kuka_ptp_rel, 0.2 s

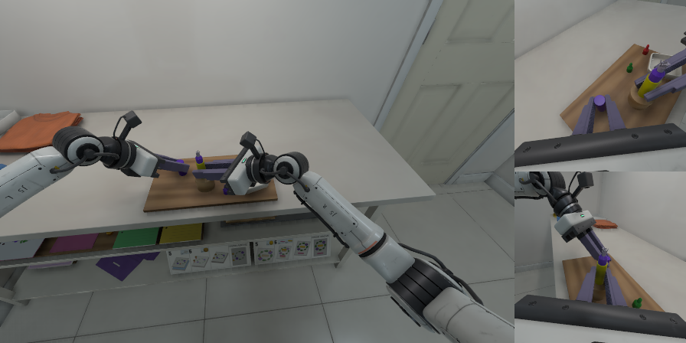R joints 40 7 -46 84 -117 46 -30, 550 166 74, 33 87 -38, 94 -35 -1, 21. L joints 45 56 -48 100 -112 53 -1, 600 245 43, 58 -38 -72, -55 -83 0, 24. Torso joints 279. Camera 151 2 471, 71 2 -70, 3 -100 0

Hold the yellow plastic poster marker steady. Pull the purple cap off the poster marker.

R: GRIP(0.0)
L: PTP_REL {A1 -0.04, A2 0.00, A3 -0.01, A4 -0.04, A5 0.01, A6 -0.06, A7 -0.05}
L: GRIP(44.6)
